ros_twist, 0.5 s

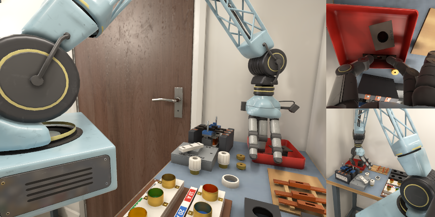R 679 -78 35, -1 -1 -100, -79 -61 2, 35, tips 0 -32 176, 30 123 159, 0 26 178, -30 125 157. Camera 88 -397 264, 53 83 -17, 84 -54 0

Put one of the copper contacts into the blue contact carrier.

twist: {linear: {x: 0.000, y: 0.001, z: 0.014}, angular: {x: 0.00, y: 0.00, z: 0.00}}
gripper: {position: 0.031}
thumb: {thumb_x: 0.000, thumb_y: 0.009, thumb_z: 0.000}
index: {index_x: 0.000, index_y: 0.000, index_z: 0.000}
middle: {middle_x: 0.000, middle_y: 0.000, middle_z: 0.000}
ring: {ring_x: 0.000, ring_y: 0.000, ring_z: 0.000}
